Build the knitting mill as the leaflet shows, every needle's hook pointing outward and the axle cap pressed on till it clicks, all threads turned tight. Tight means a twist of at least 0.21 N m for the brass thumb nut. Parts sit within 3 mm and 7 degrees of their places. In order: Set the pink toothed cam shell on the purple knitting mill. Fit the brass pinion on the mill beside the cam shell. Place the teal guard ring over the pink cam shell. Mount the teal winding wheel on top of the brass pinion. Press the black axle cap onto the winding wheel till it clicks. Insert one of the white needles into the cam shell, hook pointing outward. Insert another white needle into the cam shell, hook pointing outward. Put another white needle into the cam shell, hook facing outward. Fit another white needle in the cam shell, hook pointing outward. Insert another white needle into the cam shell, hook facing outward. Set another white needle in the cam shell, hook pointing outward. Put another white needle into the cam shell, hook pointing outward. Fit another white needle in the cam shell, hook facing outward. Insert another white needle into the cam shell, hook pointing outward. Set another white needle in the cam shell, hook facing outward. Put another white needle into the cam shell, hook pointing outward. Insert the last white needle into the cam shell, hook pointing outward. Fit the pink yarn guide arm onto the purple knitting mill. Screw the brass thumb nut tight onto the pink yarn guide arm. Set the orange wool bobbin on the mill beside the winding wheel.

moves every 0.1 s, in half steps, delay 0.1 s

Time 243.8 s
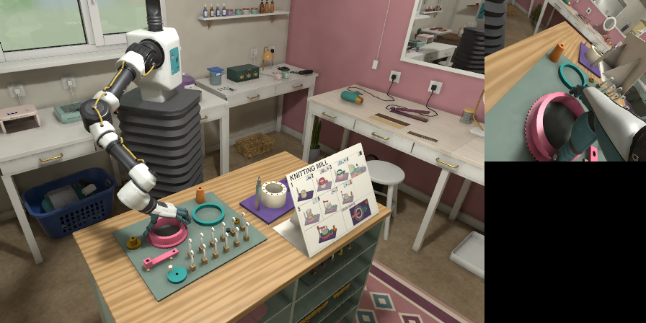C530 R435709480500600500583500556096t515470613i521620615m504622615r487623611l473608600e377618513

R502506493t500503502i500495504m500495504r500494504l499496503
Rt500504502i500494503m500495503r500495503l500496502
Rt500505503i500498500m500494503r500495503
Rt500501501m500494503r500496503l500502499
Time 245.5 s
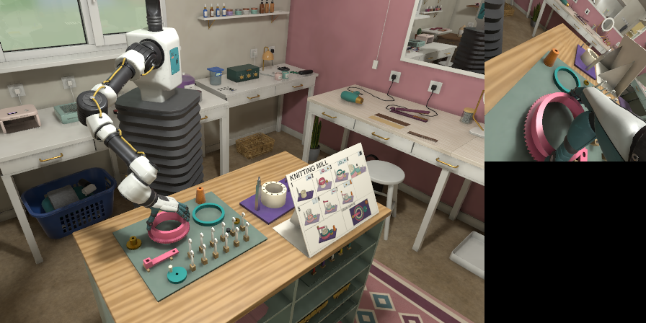C530 R438701480500600500583500555096t517478618i521615619m503615621r487611620l473605602e377609510

R597438506502508499500
R598442510500510500500t496515504
R599442511500508500500
R598446516500508500500
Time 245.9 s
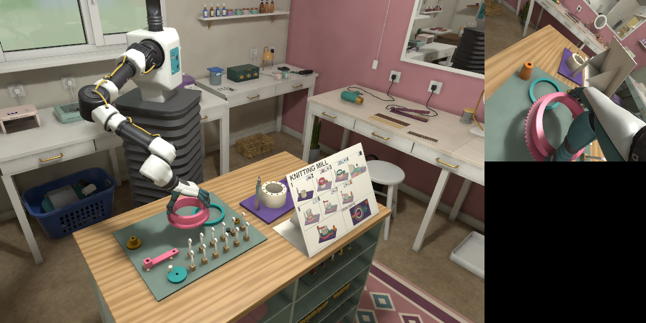C530 R457686483500600500587500550096t517478618i521615619m504615621r487611620l473605602e381603507

R601448519501510497500
R601448523499510498500t495514504i499484505m501492501
R600450528500508500500
R597452533500508500500
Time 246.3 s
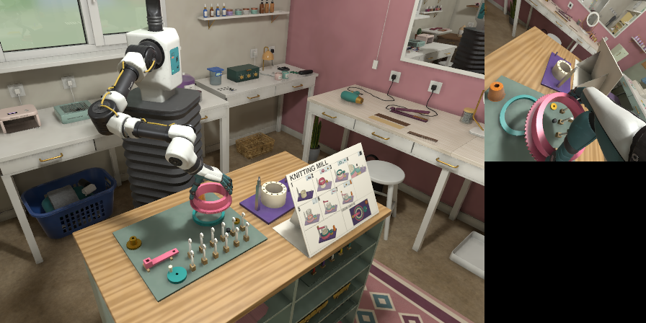C530 R478674489500600500590500544096t516478618i521614619m504615621r487611620l473605602e387617510

R594454536500510500500
R594456542499510498500
R594460547499510498500
R594466553500510500500
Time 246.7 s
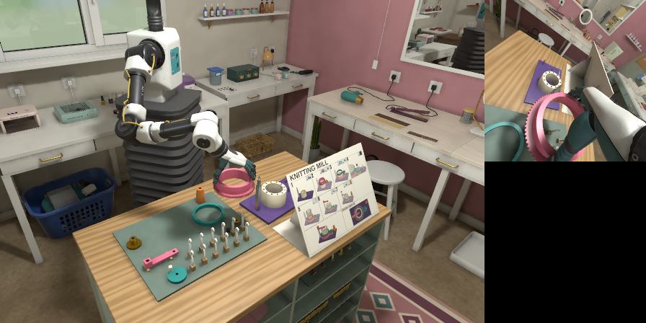C530 R498664499500600501593500538096t515478618i521614619m504614621r488611620l473605602e405632518

R590472556500510500500t498514504m501492502
R589478563500510500500
R586488568498510501500
R585504573497510499500
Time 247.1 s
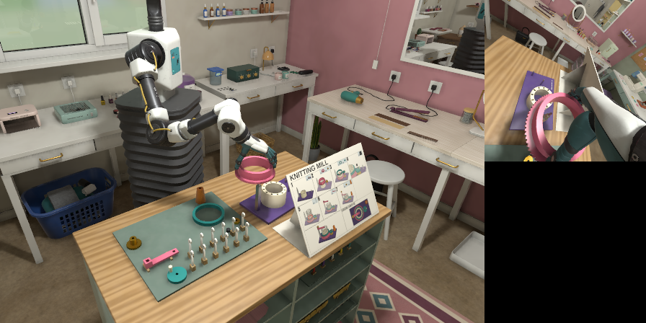C530 R517659512500600501595500530096t515478618i521614619m504614621r488611620l473605602e428641531

R579522573499510498500
R566546566500508500500
R552570554500506500500
R535584535t499513504i498484505
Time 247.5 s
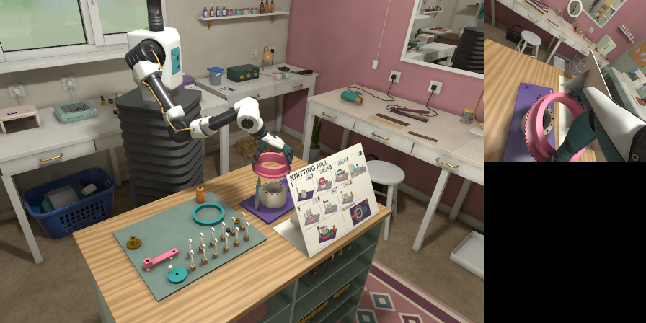C530 R534668529500600500597500523096t515478618i521614619m504614621r488611620l473605602e445646553

R519588519
R508580506
R504568501
R502552499
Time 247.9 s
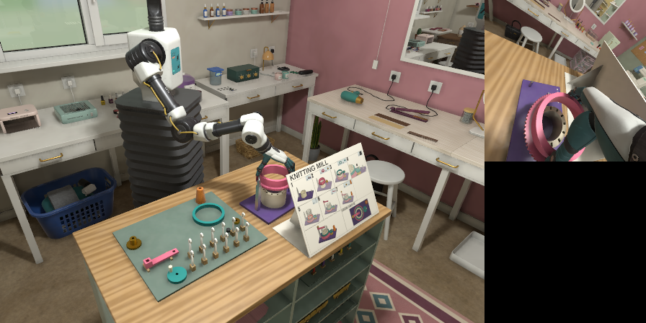C530 R536684532500600500597500523096t516478618i521614619m504614621r488611620l473605602e445649558

R501538497500502500500
R501522497
R501510497t497512503
hold
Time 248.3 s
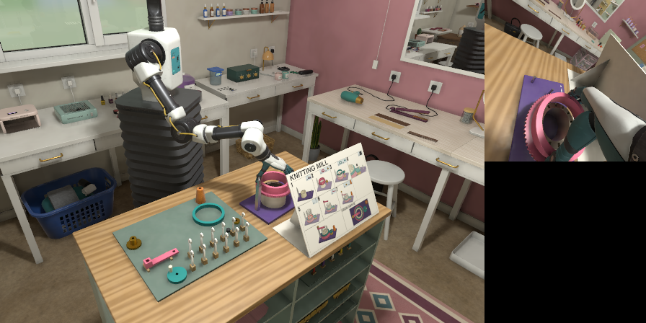C530 R536690532500600500598500522096t516478618i521614619m504614621r488611620l473605602e444650559

hold
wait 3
R502498499
hold
Rt496511503i499483506m501491502r501495501
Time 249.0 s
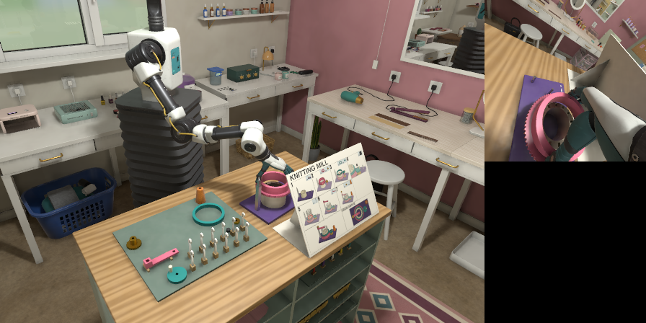C530 R536689532500600500598500522096t516478618i521614619m504614621r488611620l473605602e444650559

hold
hold
Ri498482505r501496501
hold
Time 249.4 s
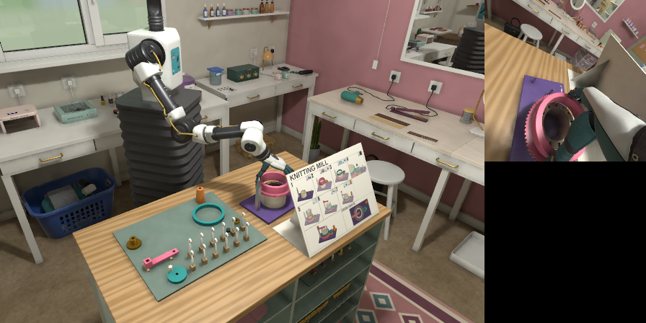C530 R536689532500600500598500522096t516478618i521614620m504614621r488611620l473605602e444650559

hold
R506504494504500501500
R508506493506500500500
hold
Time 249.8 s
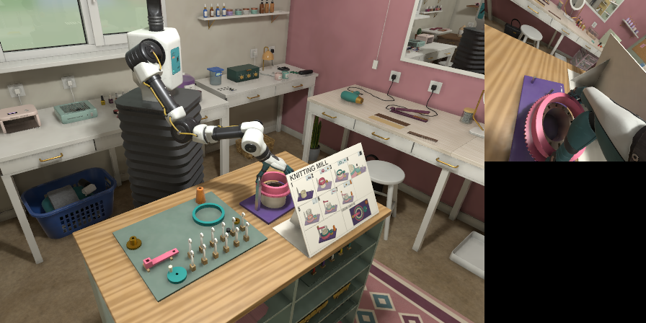C530 R536690532500600502598500522096t516477618i521614620m504614621r488611620l473605602e445650559

hold
hold
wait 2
R504504499
hold
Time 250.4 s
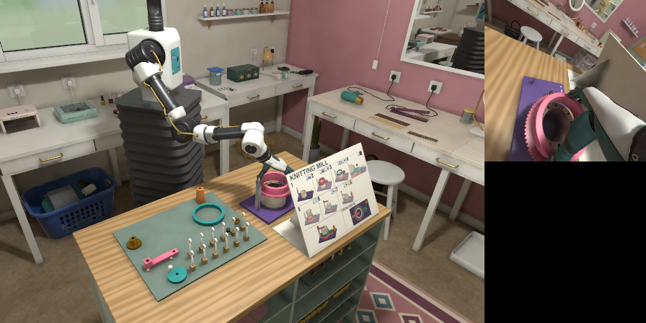C530 R537690532500600503598499522096t516477618i521614620m504614621r488611620l473605602e445649558

hold
R501500497
hold
hold
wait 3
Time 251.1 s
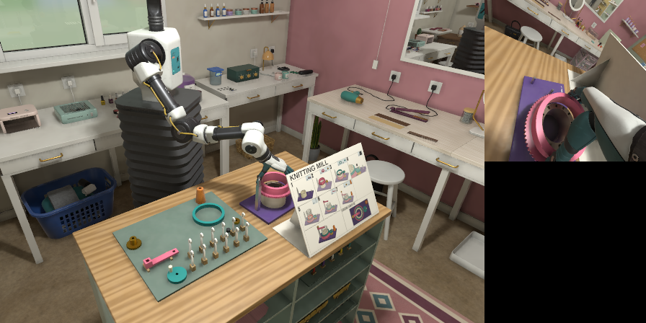C530 R537690532500600503598499522096t516477618i521614620m504614621r488611620l473605602e445649558

R503502497
R503504497501500502500
R503506497
R501508497
R501510497
R501512497
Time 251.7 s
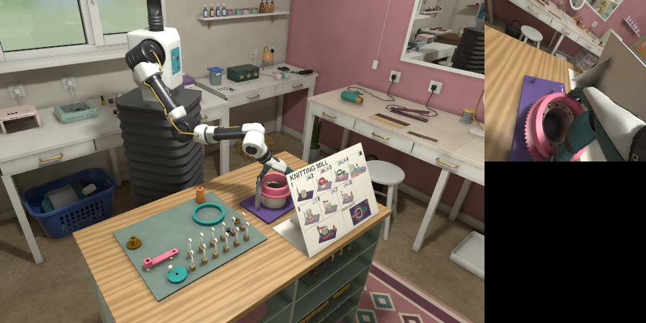C530 R537692532499600503598500522096t516477618i521614620m504614621r488611620l473605602e445649558

R503512497
R503512497
R503510497
R503510497
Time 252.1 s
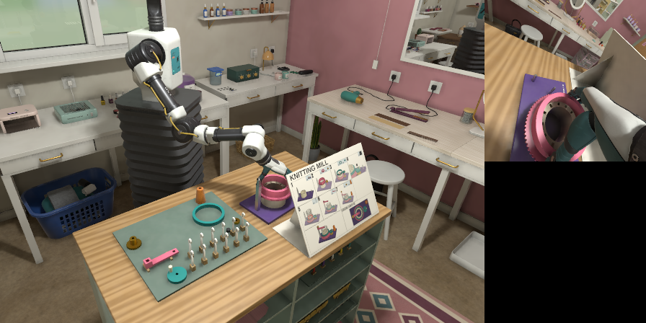C530 R537694532499600503598500522096t516477618i521614620m504614621r488611620l473605602e445649558

R501510497
R501512497
R501512497
R503512497t498512504i498481506
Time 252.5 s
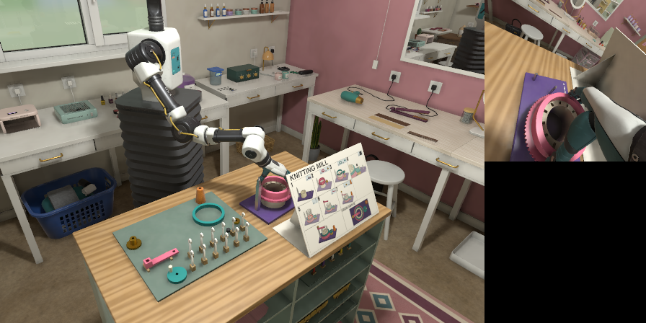C530 R537696532499600503598500522096t516477618i521614620m504614621r488611620l473605602e445649559

R503510497
R503510497
R501512497
R501512497
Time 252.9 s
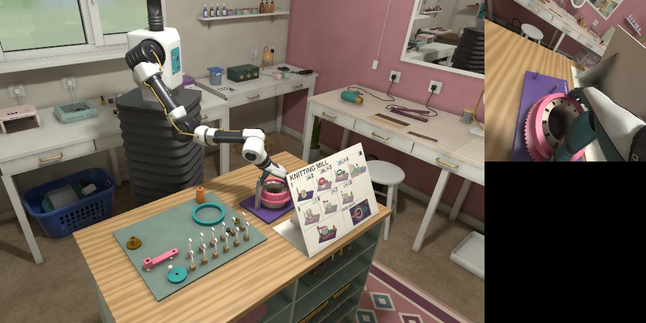C530 R537698532499600503598500522096t516477618i521613620m504613621r488610620l473605602e446649559

R503512497
R503512497
R503510497
R501510497
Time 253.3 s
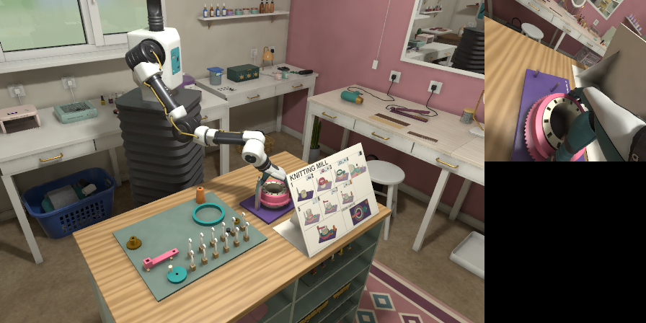C530 R537700532499600503598500522096t516477618i521613620m504613621r488610620l473605602e446649559

R503510497
R501512497
R503512497
R501514497
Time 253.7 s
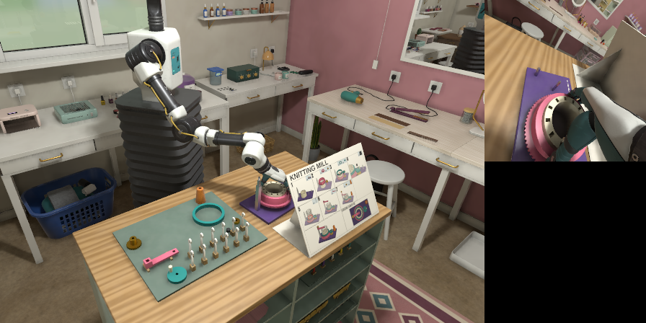C530 R537702532499600503598500522096t516477618i521613620m504613621r488610620l473605602e446649559

R503512497
R503510497
R503510497
R504512499
